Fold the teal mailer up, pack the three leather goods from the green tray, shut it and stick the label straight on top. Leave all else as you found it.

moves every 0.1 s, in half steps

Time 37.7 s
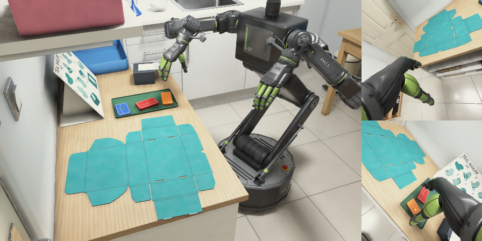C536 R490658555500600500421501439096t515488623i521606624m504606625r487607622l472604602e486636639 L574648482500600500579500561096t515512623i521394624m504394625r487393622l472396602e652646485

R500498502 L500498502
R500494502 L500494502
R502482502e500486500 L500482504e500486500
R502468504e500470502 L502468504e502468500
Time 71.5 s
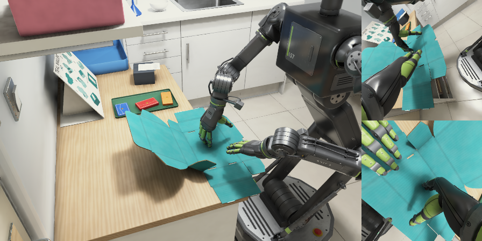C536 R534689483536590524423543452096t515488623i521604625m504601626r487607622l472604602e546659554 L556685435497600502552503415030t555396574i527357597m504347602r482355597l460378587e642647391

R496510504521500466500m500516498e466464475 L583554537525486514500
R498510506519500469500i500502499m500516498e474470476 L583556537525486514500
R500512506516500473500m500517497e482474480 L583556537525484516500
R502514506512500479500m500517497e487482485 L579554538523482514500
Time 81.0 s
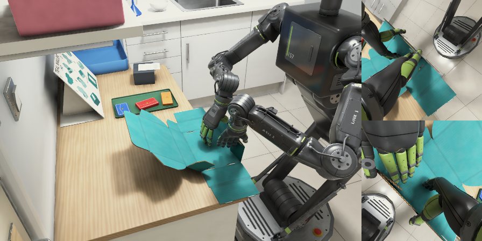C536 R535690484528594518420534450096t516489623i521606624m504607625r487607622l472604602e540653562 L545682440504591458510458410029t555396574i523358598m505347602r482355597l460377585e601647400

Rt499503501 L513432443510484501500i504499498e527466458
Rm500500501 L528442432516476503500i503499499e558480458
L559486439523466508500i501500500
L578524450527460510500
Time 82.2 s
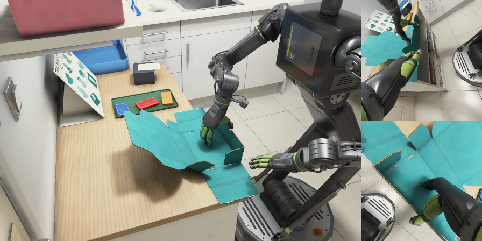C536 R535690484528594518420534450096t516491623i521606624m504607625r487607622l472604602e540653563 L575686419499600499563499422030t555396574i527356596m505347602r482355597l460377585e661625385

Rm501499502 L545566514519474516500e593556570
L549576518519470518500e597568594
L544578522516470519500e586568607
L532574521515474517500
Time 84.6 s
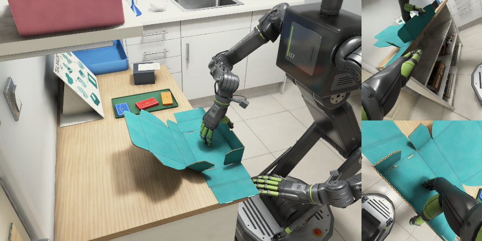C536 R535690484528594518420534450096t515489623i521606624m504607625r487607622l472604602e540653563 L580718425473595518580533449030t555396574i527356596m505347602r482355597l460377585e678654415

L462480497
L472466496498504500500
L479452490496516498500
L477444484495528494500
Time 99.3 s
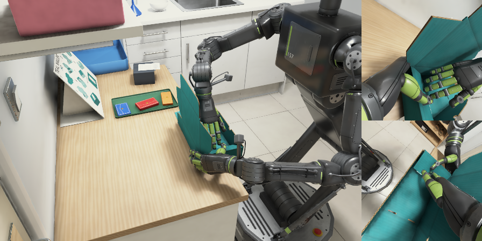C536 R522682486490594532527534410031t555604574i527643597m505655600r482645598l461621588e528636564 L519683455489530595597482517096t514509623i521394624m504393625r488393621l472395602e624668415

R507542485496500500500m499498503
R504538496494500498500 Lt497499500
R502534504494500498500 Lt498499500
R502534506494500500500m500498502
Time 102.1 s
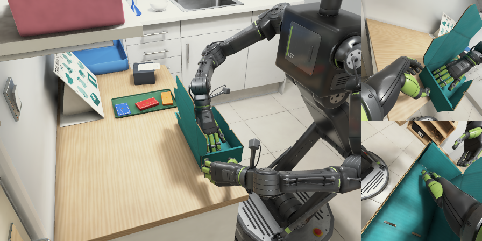C536 R522695485492597522528523407030t555604574i527643597m505654601r482645598l461620589e533643569 L529677433504553585600494498057t515484624i521412626m504412625r488416621l473413609e625660403

Rm499491510 L567474513434556527500i500505500m500505500r500504500l500505500
L569476518432558527500i500507500m500505500l500504500
L563476521435560529500t500499500i500502500m500501500r500499500l500499500
Rm499490510 L556480527439562529500t501483497i500505500m500505499r500499500l500499500
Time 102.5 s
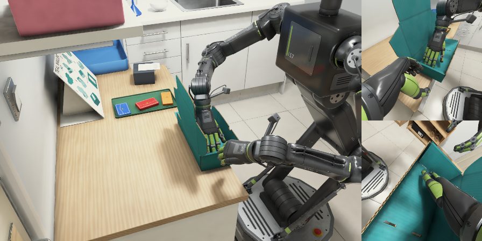C536 R522695485492597522528523407030t555604574i527643597m504654601r482645598l461620588e533643569 L544674436518589541589503455053t515484624i521414626m504418625r488419622l473416609e628651394

R502510506 L529486536451568532500t500501500m500503500r500501500l500501500
Rm499490510 L498492546463576533500
L478496552471578532500i500503500
L467500556478578528500t500503500
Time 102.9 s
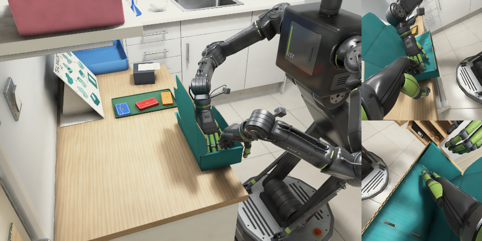C536 R522695485492597522528523407030t555604574i527643597m504654601r482645598l461621588e533643569 L544673443509599509556502417050t515485624i521420626m504421625r488420622l473418609e617649395

Rm499490510 L462512543484558521500
L464526527493532513500
L475542516498512506500
L485552507
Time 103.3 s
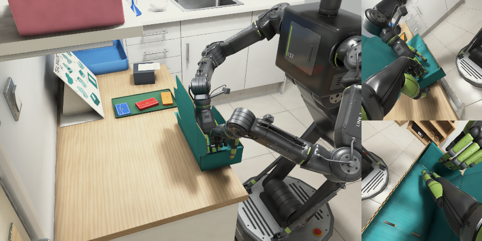C536 R522695485492597522528523407030t555604574i527643597m504654601r482645598l461621588e533643569 L535680449500600500529500404050t515486624i521421626m504421625r488420622l473418609e606651400

Rm499490511 L494552504500500500500
L500544502
Rm500489511 L502528502
Rm500491510
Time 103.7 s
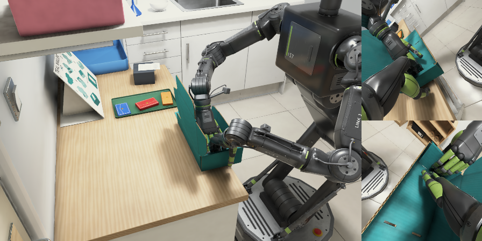C536 R522695485492597522528523407030t555604574i527643597m504654602r482645598l460621588e533643569 L535689450500600500529500404050t515486624i521421626m504421625r488420622l473418609e607654402

hold
Rm499491509
Rm499490510
hold
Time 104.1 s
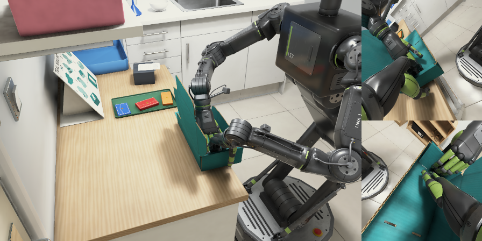C536 R522695485492597522528523407030t555604574i527643597m504654601r482645598l460621588e533643569 L535688450500600500529500404050t515486624i521421626m504421625r488420622l473418609e607654402

hold
L500498498
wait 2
L502500500t500496500i500504500m500504500r500503500l500503500
L502502500t500495500i500505500m500505500r500505500l500505500
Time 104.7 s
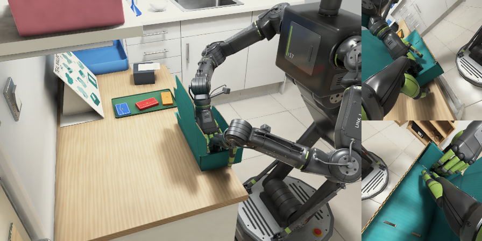C536 R522695485492597522528523407030t555604574i527643597m504654601r482645598l460621588e533643569 L535688449500600500529500404049t515485624i521421626m504421625r488421622l473419609e608654402

Rm500490509 L502504498t500495500i500501500m499500500r500505500l500505500
Rl500499500 L502504498t500496500i500499500m500499500r500505500l500505500
Rm500489510 L502504498t500496500r500502500l500505500
Rm500488511l500503497 L502504498r499500500l500505500
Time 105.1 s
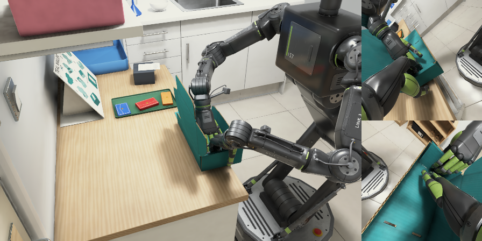C536 R522695485492597522528523407030t555604574i527643597m504654601r482645598l461619590e533643569 L535689449500600500529500404043t515479624i521422626m504422625r488425622l473426609e608654402

Rl499504495 Lt500497500r500499500l500505500
Rm500488511 L500498498t500497500l500505500
L500494500t500497500l499500500
Lt500497500l500499500
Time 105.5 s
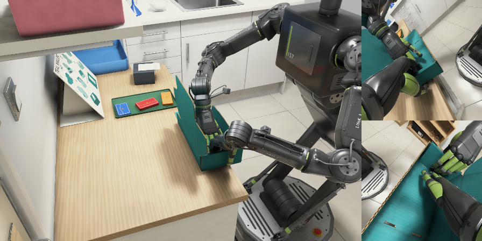C536 R523695484492597522528523407030t555604574i527643597m504653601r482645598l460621588e533643568 L535689449500600500529500404040t515476624i521421626m504421625r488423622l473429609e608654402

Rm500488512 L502492500t500497500
Rm500488513 L502492500t500497500
Rm500487513 L500492500t500502500l500497500
Rm500488513 L500492500t500494498i500506499m500503499
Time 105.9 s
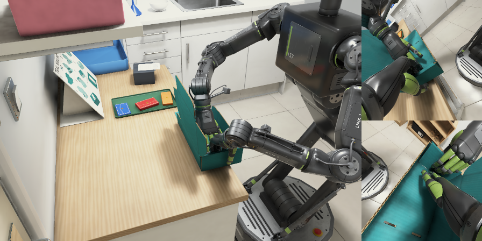C536 R522695484492597522528523407030t555604574i527643597m504654601r482645598l460620588e533643569 L535688449500600500529500404037t516473624i521421626m504421626r488423622l473428609e608653402

L500492500t501481494i499512498m500507498r500503499
L502494500t503470488i499518496m500510497r500505499l499500500
L502494500t503474489i499517496m500509498r500505499l500501500
Rm500488511 L500492500t503480491i500516496m500508499r500504500l500502500
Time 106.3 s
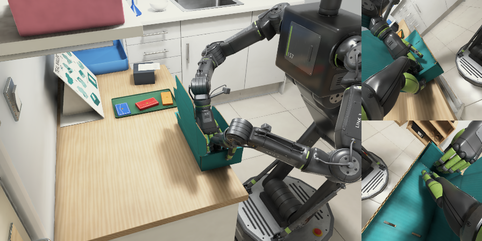C536 R522695484492597522528523407030t555604574i527643597m505654602r482645598l460620588e533643569 L535687449500600500529499404015t516457620i520428624m504428624r488427621l472426609e608653402

Li500517496r500503500
Lt503480490i500517496m500508498r500503500l500502500
Rm499489511 Lt502479490i499518496m500509498r500504500
Lt503478489l500502500
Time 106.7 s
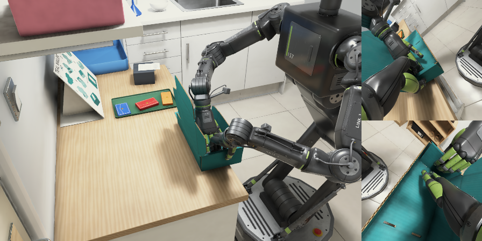C536 R522695484492597522528523407030t555604574i527643597m504653602r482645598l460621588e533643569 L535687449500600500529500404012t516457621i521431625m504430624r488430621l473428609e608653402

Lr500503499
Lt503477488i500517495m501508498r500504499l500502500
L500492504
hold
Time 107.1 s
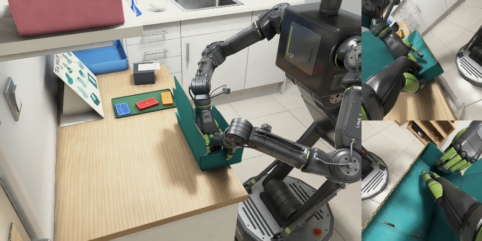C536 R522695484492597522528523407030t555604574i527643597m504653602r482645598l460621588e533643569 L535687449500600500529499404007t516455620i521434625m505433624r487433621l473430609e608653402

Lt503476488i499516495m500507498l500502500
hold
Lm500507498r500502500
L500492504t503477487i500516495m500507498l500502500
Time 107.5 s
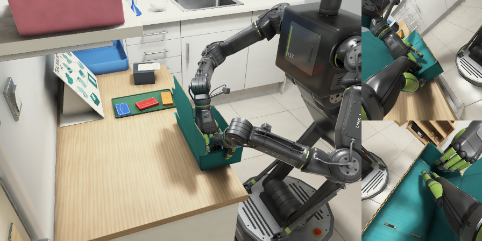C536 R522695485492597521528523407029t555604574i527643597m504652603r482645598l460621588e533643569 L535687449500600499529499404004t516454621i520435625m504434624r487434621l473432609e607653402

R502504504m500490510 L500496504t501488494i500508498m500504499r500501500l500501500
R502492500 L500502502t500500499i499500500m500500499r500499500l500499500
R500474500m500492508 L502496502t500502500i499498500m500498500r500497500l500496500
R498456506m500493507e481472488 L502478500t500502500i500498500m500497500r500497500l500498500
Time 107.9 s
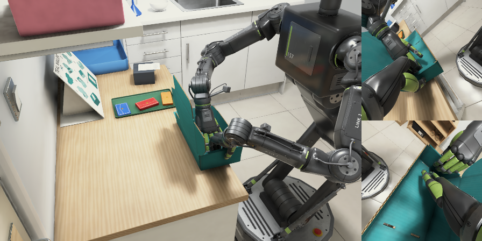C536 R522692484492597524527525407026t555604574i527643597m504646610r482645598l460621588e532642568 L535687449500600500529500404008t516456621i520433625m504433624r487433621l473431609e607653402

R497434518508500501500m500498501 L502458500t500501500
R493420538508500503500m500507493 L504448500r500503500l500501500
R490414553510500503500m500510490 L504448500m500503500r500504500
R487414563512500503500 L502452500m500505500
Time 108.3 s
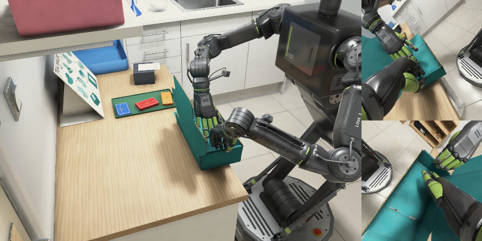C536 R520676492490595530527531409028t555604574i527643597m504650606r482645598l460621588e528633572 L535677449500600500529500404010t516457621i520432625m504432624r487434621l473431609e605650400

R487426557512502503500l500499500 L502466502t500509502i500501500m500503500r500501500
R491446541508502501500 Lt499512503i500502500r500499500
R496470524506500500500l500503497 Lt499512502m500499500
R499486508 Lt499508501
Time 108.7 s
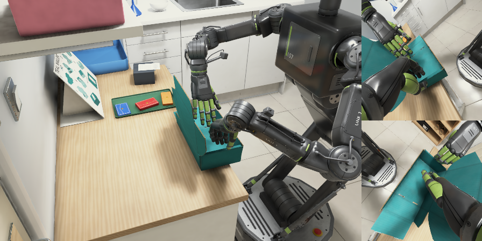C536 R518665501489593535526537411029t555604574i527643597m504653603r482645598l461619590e526626577 L535673449500600500529500404017t515466623i520433625m504435625r487434621l473431609e604649400

Lt500505501m500499501
Rl500500499 L502498500
hold
hold
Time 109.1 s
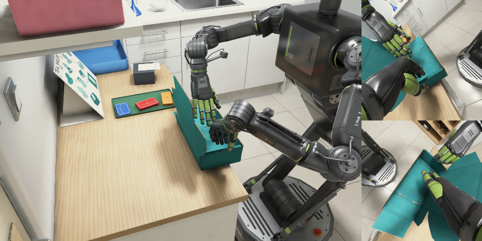C536 R518664501489593536526538411029t555604574i527643597m504653603r482645598l461620589e526626576 L535673449500600500529500404024t515472624i520434625m504434625r487434621l473431609e604649400

Rl499503496
L502500500
Rl499503496
L502500500
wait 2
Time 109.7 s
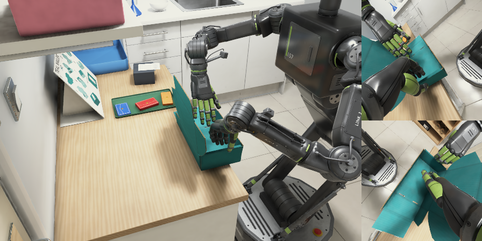C536 R518664501489593536526538411029t555604574i527643597m504653603r482645598l461620588e526626576 L535673449500600500529500404024t515472624i520434625m504434625r487434621l473431609e604649400

R494498522 L505508492500498500500
R485496543 L507518487
R475494566502500500500 L505522490500498500500
R467492584504498500500 L502524498
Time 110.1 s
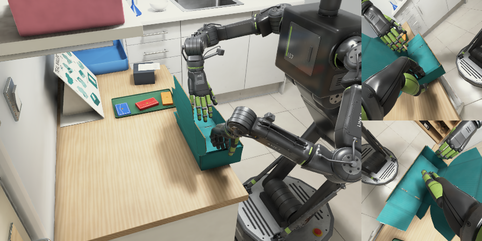C536 R514664510489592537526539412029t555604574i527643597m504653603r482645598l461620588e528625583 L536676447500600500530500405023t515472624i520435625m504434625r487434621l473431609e606650399

R465492591 L502526500
R463492591504500500500 L502532498i501498501
R461494587 L504534496i501496502m499497501
R457496583504498500500e522478550 L504530494m499495502
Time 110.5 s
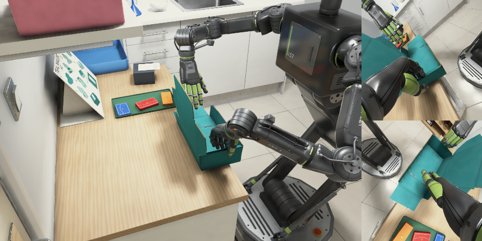C536 R506662530488591539527540412029t555604574i527643597m504653603r482645598l461620588e533622597 L535677448499600502530502405020t515472624i521438623m504437624r487434621l473431609e607650399

R446502574 L505520492i500493503m499494502
R433510563 L505508492i500492503
R426518550502500500500 L504490494i500492503m500494502
R425520540 L500474506494498500500m500496502
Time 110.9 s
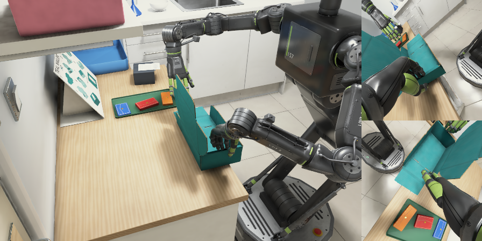C536 R491665545488591540527542413029t555604574i527643597m504653603r482645598l461621588e535620601 L536676447500600501530500405025t515472624i521432626m504432626r487434621l473431609e606649399

R439516529 L482472545484482495500m500500501
R460510521 L465486581477470492500i500503499m500503499
R481504513 L462508597482476495500i500504499
L471530590490488497500
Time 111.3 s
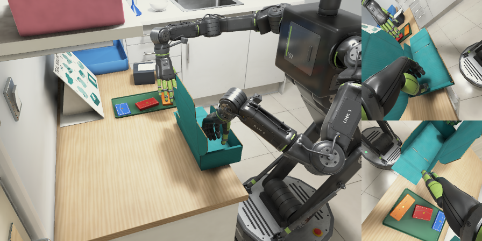C536 R481668549487591540527542413029t555604574i527643597m504653603r482645598l461621588e533620598 L529674461506599489544487411025t515472624i521432626m504433625r487434621l473431609e594649407

L486562555
L496584522
L502580502
L504562498
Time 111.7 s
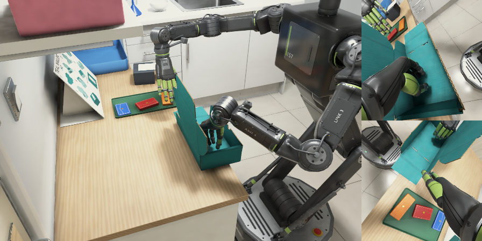C536 R481668549487591540527542413029t555604574i527643597m504653603r482645598l461621588e533620598 L527690468507599487546485412024t515472624i521433626m504433625r487434621l473431609e593655414

L502546498
L502536500
L504528494
L505526490i500494502
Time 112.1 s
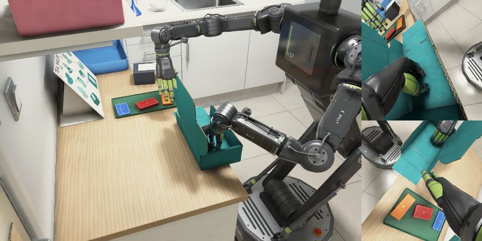C536 R481668550487591540527542413029t555604574i527643597m504653603r482645598l461621588e533620598 L526695470506599489546487412019t515472624i521439624m504437624r487434621l473431609e595657415

Li500492502m500496502
Li500490503m500495503
L507524489496500498500i500489503m500494503
Rl500499500 Li500488503m500493503
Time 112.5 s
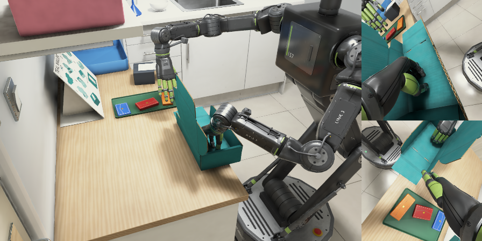C536 R481668550487591540527542413029t555604574i527643597m504653603r482645598l461621588e533620598 L526695470505599489546488412019t515472624i521440623m504437624r487434621l473431609e595657415

R500498498 Li500487504m500492503
R498498496l499503497 Li500486504m500492504
Rl499504495 Li499485504m500492504
Li499484504m500492504
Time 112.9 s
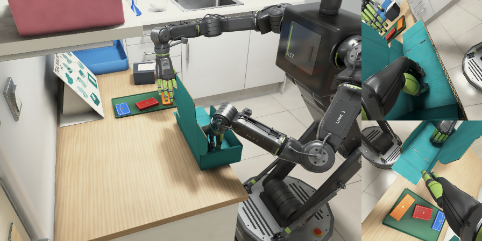C536 R481668549487591540527542413029t555604574i527643597m504653603r482645598l460621588e533620597 L526695470505599489546488412020t515472624i521438624m504436624r487434621l473431609e595657415

Li499483504m500491504
Li499482503
Li499482503
R500500498e503524492 Li499481503m500491503
Re503540484 Li499480503
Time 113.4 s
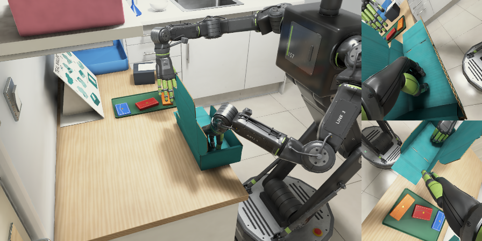C536 R481668549487591540527542413029t555604574i527643597m504653603r482645598l460620588e533622597 L526695469505599490546488412021t515472624i521438625m504435625r487434621l473431609e595657415

Re505542482 Li499479503
Re504538480 Lm500490503
R500500496e504538476 Li499478502
Re504540472 Li499477502
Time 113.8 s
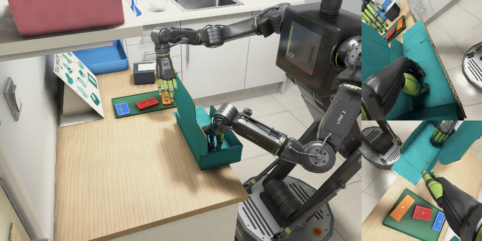C536 R481668549487591540527542413029t555604574i527643597m504653603r482645598l460620588e534631592 L526695469505599489546488412022t515472624i521436625m504434625r487434621l473431609e595657414

Re504538470
Re505536468 Li499478503m500491504
Re502526474
Li500481502
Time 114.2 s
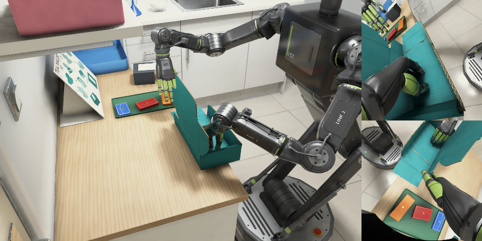C536 R481668549487591540527542413029t555604574i527643597m504653603r482645598l460620588e535638586 L526694469504599490546489412026t515472624i520431626m504431626r487434621l473431609e595657414

Li501483501m499495502
Li501484501
Li502485502m499496502
R500500498 Li502486502m499497502
R493506489
R480516474e485484485 Li502487502m499498501
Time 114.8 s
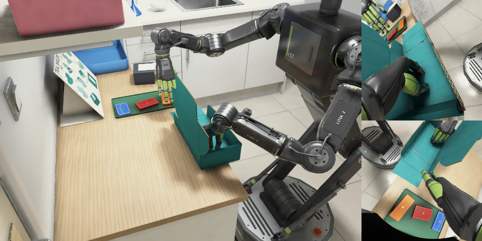C536 R480668548487591540527542413029t555604574i527643597m504653603r482645598l460621588e535639585 L526694469504599490546489412027t515472624i520431626m504431626r487434621l473431609e595657414

R467526457e476472476
R458534444e472478454 Li502488502m500499501
R474540444500500500500 Li502488502m500499501
R504542452 Li502488502m500499501
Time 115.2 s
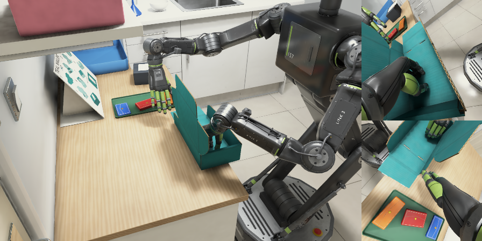C536 R473676538487591541527542414029t555604574i527643597m504653603r482645598l460621588e530635577 L525694469504599491546490412026t515472624i521431626m504432626r487434621l473431609e595657415

R532534473 Li502489502m500499501
R552520496500502502500 Lm500500501
R563506511500508500500 Li502490502m499500500
R567500511500512500500i500500501 Li501490502
